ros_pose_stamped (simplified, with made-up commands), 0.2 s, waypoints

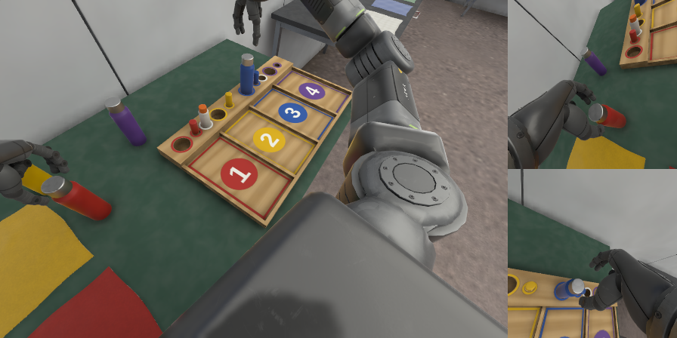R 571 -497 1033, -1 -1 -100, 99 -14 0, 66, tips 15 6 124, 24 87 125, 6 87 125, -10 40 66, -21 39 59. L 469 105 963, 0 1 -100, -79 62 0, 53, tips 15 -13 125, 23 -80 125, 6 -81 125, -10 -41 65, -22 -39 59. Base. Head -43 54. Camera 87 -51 1316, 35 -40 -85, -68 -73 6
right_pose: {position: {x: 0.5709, y: -0.4971, z: 1.0326}, orientation: {x: 0.754, y: 0.657, z: -0.006, w: 0.003}}
right_gripper: {position: 0.0659}
right_thumb: {thumb_x: 0.0149, thumb_y: 0.0064, thumb_z: 0.1244}
right_index: {index_x: 0.0240, index_y: 0.0871, index_z: 0.1254}
right_middle: {middle_x: 0.0064, middle_y: 0.0873, middle_z: 0.1254}
right_ring: {ring_x: -0.0101, ring_y: 0.0398, ring_z: 0.0662}
right_little: {little_x: -0.0210, little_y: 0.0395, little_z: 0.0594}
left_pose: {position: {x: 0.4686, y: 0.1047, z: 0.9627}, orientation: {x: -0.439, y: 0.899, z: 0.003, w: 0.001}}
left_gripper: {position: 0.0527}
left_thumb: {thumb_x: 0.0150, thumb_y: -0.0128, thumb_z: 0.1246}
left_index: {index_x: 0.0235, index_y: -0.0804, index_z: 0.1254}
left_middle: {middle_x: 0.0063, middle_y: -0.0805, middle_z: 0.1251}
left_ring: {ring_x: -0.0097, ring_y: -0.0407, ring_z: 0.0655}
left_little: {little_x: -0.0215, little_y: -0.0388, little_z: 0.0594}
base: {forward: 0.0000, left: 0.0000, turn_left: 0.000}
head: {pan: -0.751, tilt: 0.949}

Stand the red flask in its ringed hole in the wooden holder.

right_pose: {position: {x: 0.5707, y: -0.4969, z: 1.0328}, orientation: {x: 0.754, y: 0.657, z: -0.006, w: 0.003}}
right_gripper: {position: 0.0662}
right_thumb: {thumb_x: 0.0150, thumb_y: 0.0058, thumb_z: 0.1243}
right_index: {index_x: 0.0240, index_y: 0.0878, index_z: 0.1254}
right_middle: {middle_x: 0.0064, middle_y: 0.0875, middle_z: 0.1255}
right_ring: {ring_x: -0.0101, ring_y: 0.0399, ring_z: 0.0664}
right_little: {little_x: -0.0211, little_y: 0.0397, little_z: 0.0585}
left_pose: {position: {x: 0.4689, y: 0.1045, z: 0.9547}, orientation: {x: -0.438, y: 0.899, z: 0.002, w: 0.001}}
left_gripper: {position: 0.0471}
left_thumb: {thumb_x: 0.0150, thumb_y: -0.0182, thumb_z: 0.1245}
left_index: {index_x: 0.0235, index_y: -0.0776, index_z: 0.1254}
left_middle: {middle_x: 0.0063, middle_y: -0.0765, middle_z: 0.1251}
left_ring: {ring_x: -0.0098, ring_y: -0.0408, ring_z: 0.0656}
left_little: {little_x: -0.0211, little_y: -0.0393, little_z: 0.0592}
